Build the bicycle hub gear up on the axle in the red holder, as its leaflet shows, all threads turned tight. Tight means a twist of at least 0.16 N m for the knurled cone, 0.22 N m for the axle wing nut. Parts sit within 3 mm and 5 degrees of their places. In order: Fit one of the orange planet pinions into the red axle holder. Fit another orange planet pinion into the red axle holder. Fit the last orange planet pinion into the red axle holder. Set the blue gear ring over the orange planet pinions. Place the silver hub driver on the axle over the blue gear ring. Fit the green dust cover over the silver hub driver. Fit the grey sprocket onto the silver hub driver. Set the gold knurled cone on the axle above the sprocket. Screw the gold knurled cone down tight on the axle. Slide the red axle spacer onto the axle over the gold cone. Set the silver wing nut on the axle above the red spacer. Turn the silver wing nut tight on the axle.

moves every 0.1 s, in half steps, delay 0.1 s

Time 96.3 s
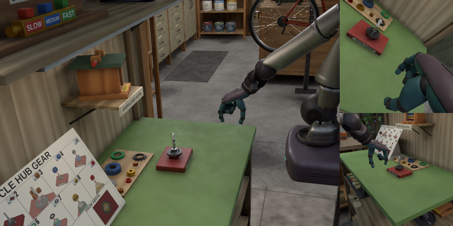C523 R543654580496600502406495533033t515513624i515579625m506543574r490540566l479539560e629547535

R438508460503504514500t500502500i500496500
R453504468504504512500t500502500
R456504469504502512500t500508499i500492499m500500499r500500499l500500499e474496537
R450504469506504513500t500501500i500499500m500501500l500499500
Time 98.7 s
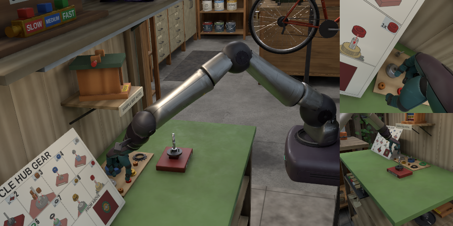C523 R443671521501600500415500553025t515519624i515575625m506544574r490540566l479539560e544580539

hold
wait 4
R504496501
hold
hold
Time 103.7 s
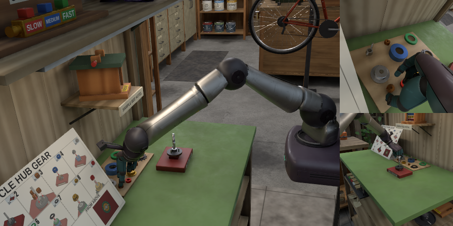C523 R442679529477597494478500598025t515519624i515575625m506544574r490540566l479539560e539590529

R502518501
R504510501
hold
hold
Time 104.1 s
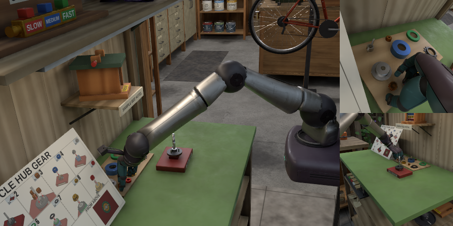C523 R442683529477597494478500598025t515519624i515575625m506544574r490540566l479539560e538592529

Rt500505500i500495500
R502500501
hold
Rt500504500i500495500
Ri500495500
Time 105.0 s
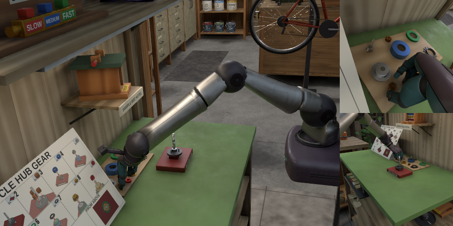C523 R442683529476597495478500598015t515527625i515569626m506544574r490540566l479539560e538592529

hold
Rt499504500i500495500
Rt500506500i501493500
Rt500507500i501493500
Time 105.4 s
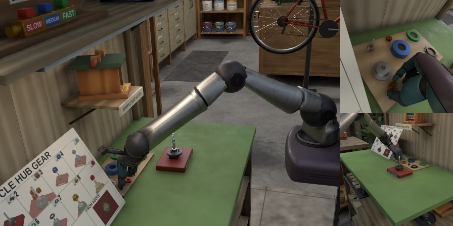C523 R442683529477597494478500597009t515529625i515563626m506544574r490540566l479539560e538592529

R503502503t500508499i501494500
R503502503502500501500t500506498i500496498
Rt500511497i501492497m500500498r500500498l500500498
Rt501513496i502490496m500500497r500500497l501500497
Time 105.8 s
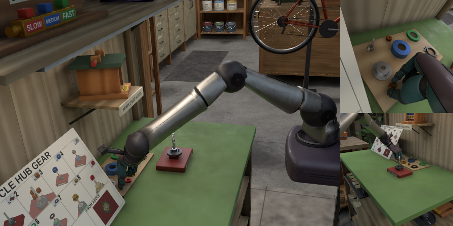C523 R442683529476597494478501597005t515530626i516558626m506544574r490540566l479539560e538592529

Ri502491497m500500497r500500497
Rm500500497r500500497l501501497
Ri501491497m500500497r500500497
Rm500500497r500500497l500500498
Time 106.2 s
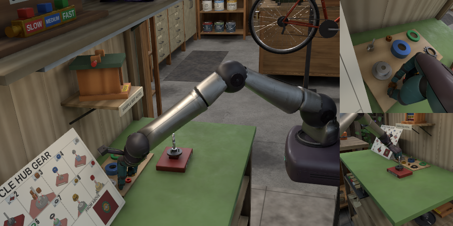C523 R442683529476597494478500597004t515531625i517557626m506544571r490540563l479539557e538592529

Rm500500497r500500497l500500498
hold
R505492504m500500497r500501497l500501498
R507474505
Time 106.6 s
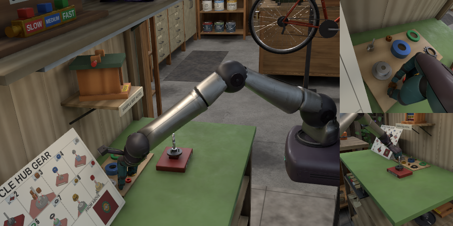C523 R442683529476597494478500597005t515531625i516557626m506544567r490540559l479540554e538592529

R517450507m500500497l500501498e519466501
R535428510500504500500t501509498i501493498m500501498r499501499e533444503
R560418518500506500500t501507498i501495498m500501500r499501500l500501500
R582416527500510500500m500500502r500501502l500500502
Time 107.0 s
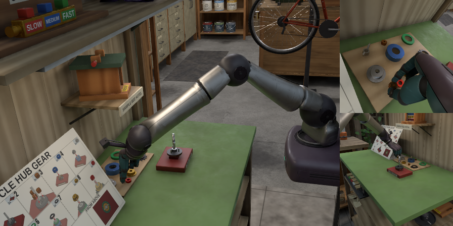C523 R445675530476597495479500598005t515532625i516558626m506545564r490541557l478541552e541587529

R600428536500512500500
R612444547500516500500m500499502r500500502l501499502
R620468555501518498500t501508498i501492498
R624490563501518498500
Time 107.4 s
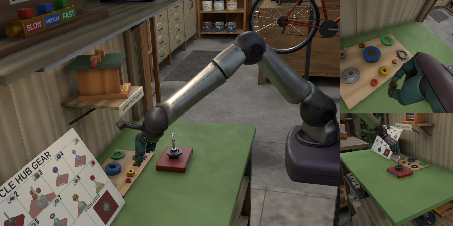C523 R459665535476597496484500599004t515532625i516559626m506544567r490542559l478541554e552572532

R625502565501518498500t501509498i501491498m500500499r500500499l500500499e568444512
R626504566500518500500t501510498i501490497m500501498r500501498
R625498563500518500500t501511497i501489496l500501498
R625490565500518500500m500501498r500501498l500501498
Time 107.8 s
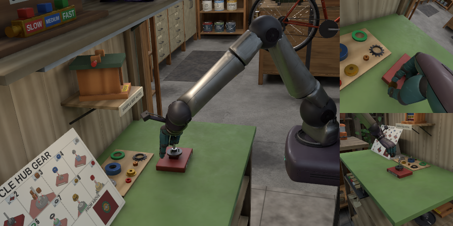C523 R482664546475597499496500600004t515532625i516558626m506544566r490542558l478541553e564561535

R612484575501520498500m500500498r500501498
R590480588501524498500m500500498
R550492589499522497500
R506514576498518499500
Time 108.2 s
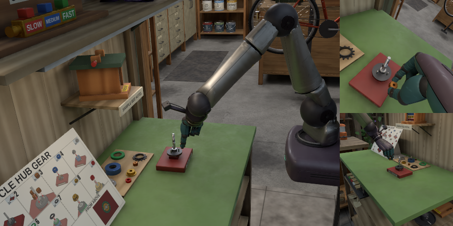C523 R498662557475597502506500600004t515532625i516558626m506545564r490543557l478542552e576554539

R477532551500512500500t501508498i501492498
R467542530t501507498i501494498m500499502r500499501l501499501
R472534515m500499503r500499502l501499502
R486520507500500500500m500499503r500499503
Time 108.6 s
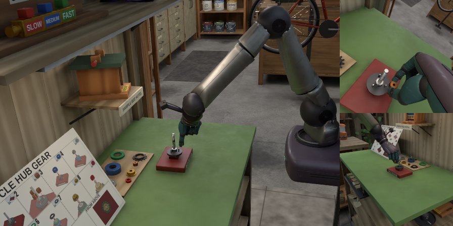C523 R496667568476597504515500599004t515532625i516558626m506544564r490542557l479541552e572556541

Rm500500502l500500502
R501500503
hold
hold
R497502501
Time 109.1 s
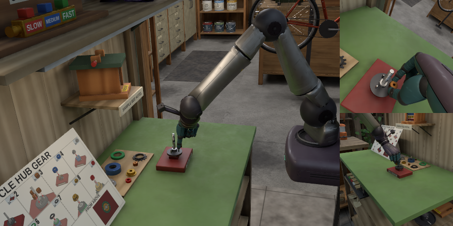C523 R495669568476597504514500599004t515532625i516559626m506544567r490542560l478541554e569557541

R495506502
R495508502
R499510502
R502512501
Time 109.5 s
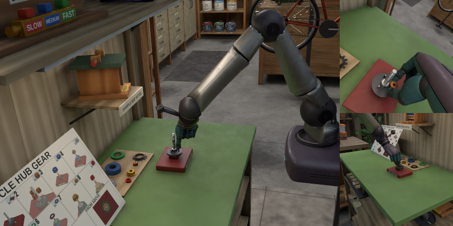C523 R494670568476597504514500599004t515532625i516559626m506544567r490542560l478541554e568558541

R502514501
R502516501
R502516501
Rt501506499i501492498m500500501r500500501
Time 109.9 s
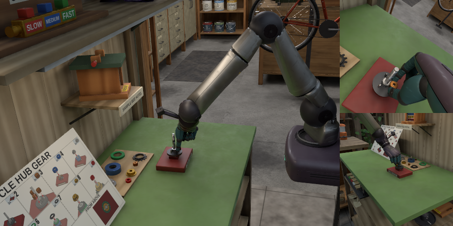C523 R494672568476597504515500599004t515533625i516559626m506544567r490542560l478541554e566559541

hold
hold
hold
Rt501504499i501494499
Rt500501500i500498500
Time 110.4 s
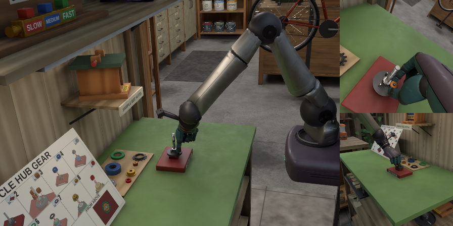C523 R494673568476597504514500599004t515532625i516559626m506544568r490542560l478541554e565560541

Rt500499500i500501500
Rt500497500i500503499
Rt500495500i499505499
Rt500485499i499517498m500500502r500500502l500500502
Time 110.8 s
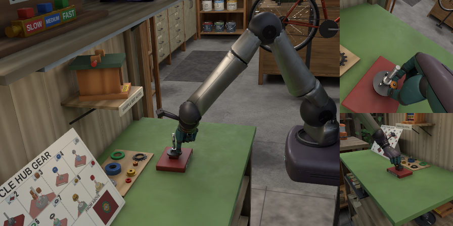C523 R494673568476597504514500599008t515530625i516561626m506544568r490542560l478541554e565560541

Rt500489499i499515499
Ri500509500m500500502
Rm500499504r500500502l500500502
Rm500499504
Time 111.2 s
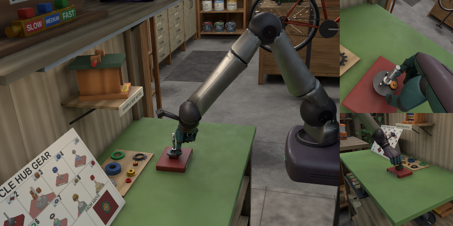C523 R494673568476597504514500599026t515519624i515576625m506544570r490542562l478541556e565560541

Ri500499500m500500503r500500502
Rl500499501
R504496501r500499501
R507480499e515490495
R514460497r500499501l501500501e531480497
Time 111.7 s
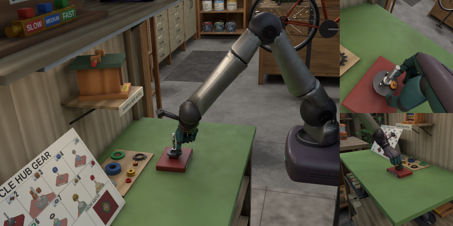C523 R494673568476597504514500599026t515518624i515575625m506544574r490541565l478540558e565560541

R531436493l501500501e556466501
R542420491500498500500
R533404492499486497500l500499500
R509400493499472493500
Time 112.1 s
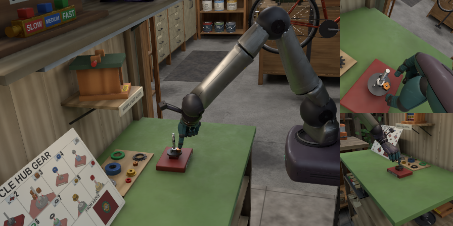C523 R496666567476597504514500599026t515518624i515575625m506544574r490541566l479540559e573555541

R476414490499460491500
R446440485500454489500
R415476476502452490500
R393508470502452490500
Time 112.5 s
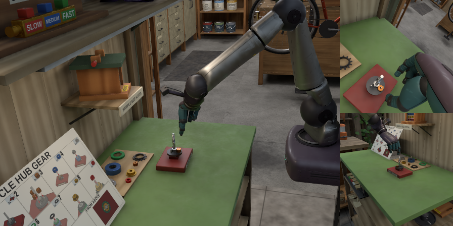C523 R496650565480598499495500600026t515518624i515575625m506544574r490540566l479539559e583550544

R387538465504452491500
R393560466503452493500
R419578470505452493500e422546495
R448586479505452493500e438540494
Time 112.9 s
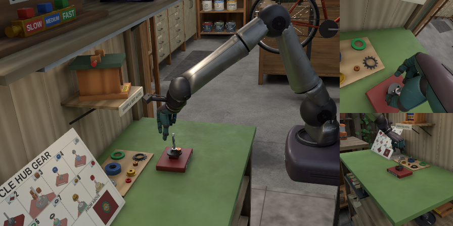C523 R478654560487599496468500595026t515518624i515575625m506544574r490540566l479539559e570556545

R475586488507452494500
R491578496506452496500
R491562505504452495500
R484542513504452495500
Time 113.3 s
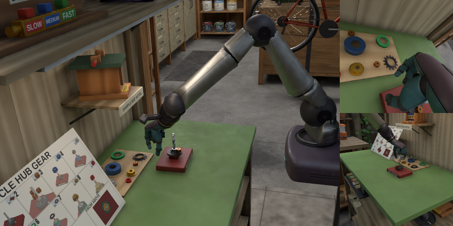C523 R471667557492600497446499584026t515518624i515575625m506544574r490540566l479539559e562562544

R464518520504452495500
R446498526504452495500
R430484528504454495500
R426478528504458495500
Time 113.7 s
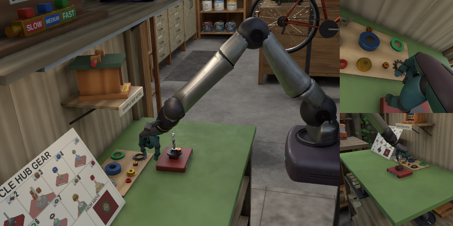C523 R467674559496600498425499566026t515518624i515575625m506544574r490540566l479539559e558565550

R429482525503464497500
R442488522503472499500
R464496516
R484498509500492500500
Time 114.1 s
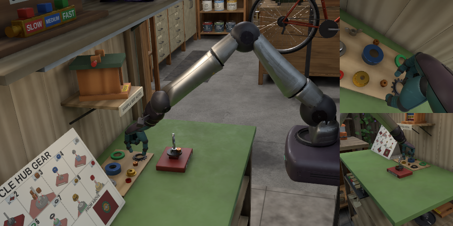C523 R454671563500600500411500545026t515518624i515575625m506544574r490540566l479539559e554570562

hold
hold
hold
hold
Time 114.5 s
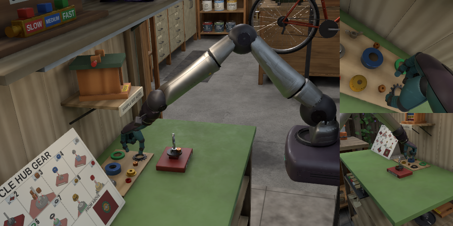C523 R451671564500600500409500542026t515518624i515575625m506544574r490540566l479539559e553572564

R502522501e489508489
R503544499
R501556498
R501552498
R502540501
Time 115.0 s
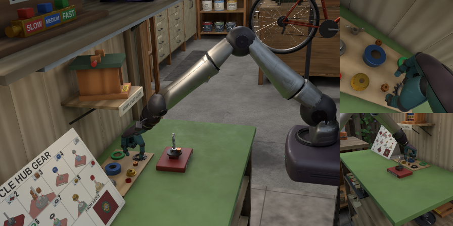C523 R451675564500600500409500542026t515518624i515575625m506544574r490540566l479539559e550574562

R502530501
R503520499
R502512501
hold
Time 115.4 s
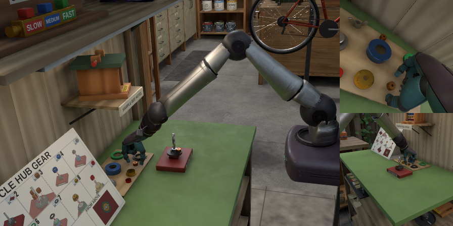C523 R451683564500600500409500542026t515518624i515575625m506544574r490540566l479539559e548577561

hold
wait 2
Rt500504500i500495500
hold
Rt500504500i500495500
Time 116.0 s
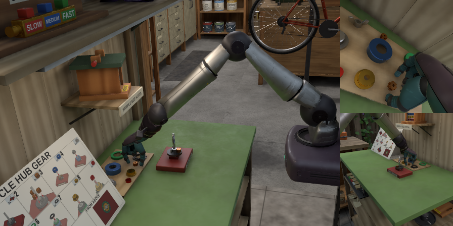C523 R451683564500600500409500542025t515519624i515575625m506544574r490540566l479539559e547577561

Rt500504500i500494500
Ri500494500
Rt500503500i500493499
R504500500t500503500i501492499
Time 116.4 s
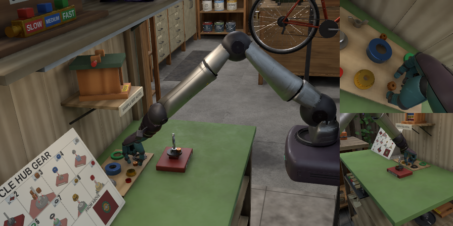C523 R451683564500600500409500542019t515523624i515571626m506544574r490540566l479539559e547577561

Rt500503500
Rt500504500
Rt500504500i500496500
Rt500504500i500496500
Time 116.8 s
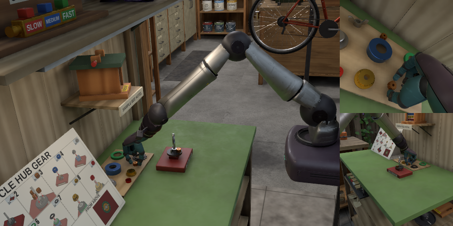C523 R451683564500600500409500542012t515527624i515564625m507544574r490540566l479539559e547577561

Rt499504500i500495500
Rt500504500i501494500
Rt500504500i501494500
Rt500504500i501492499
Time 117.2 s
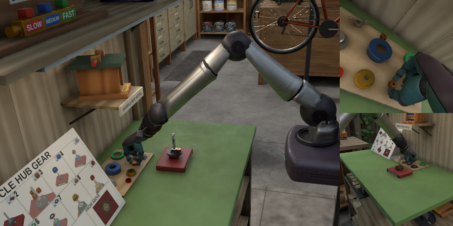C523 R451683564500600500409500542006t515532624i515562626m507544574r490540566l479539559e547577561

Rt500501500i501495499
Rt500505498i501491497m500500499r500500499
Rt501509497i502488496m500500497r500500497l501500497
Ri502490496
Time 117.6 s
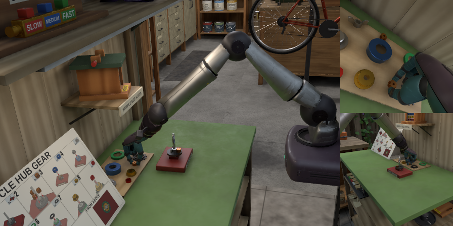C523 R451683564500600500409500542005t515532625i516560627m506544574r490540566l479539559e547577561

Rt501510497i502490497m500500497r500500497
Rm500500497r500500497l501501497
Rm500500497
Rt501509498m500500497r500500497
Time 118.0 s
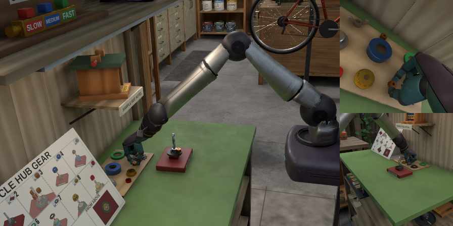C523 R451683564500600500409500542003t515533624i516559626m507544570r491540562l479539556e547577561

Rm500500497r499500497l500500498
hold
R502490501m500500497r500501498l500501498
R504472501500498500500
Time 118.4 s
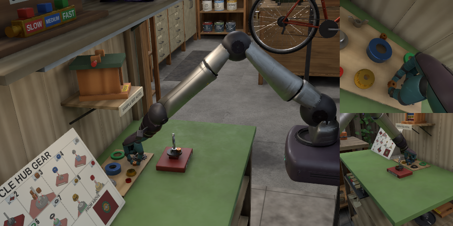C523 R451683564500600500409500542004t515533624i516559626m507544567r490540559l479540553e547577561

R513448505499496502500
R528426511501490503500m500501498r499501499l500501499
R546416519501484507500e565440520
R562412527506478513500
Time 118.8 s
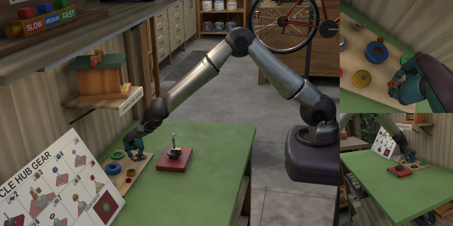C523 R453677565500600500408500540004t515533625i516559626m507544564r490541557l479541552e551573563

R571422533506472522500t502509497r500501499
R571444537508470527500
R570470541506466528500
R572492546503464525500
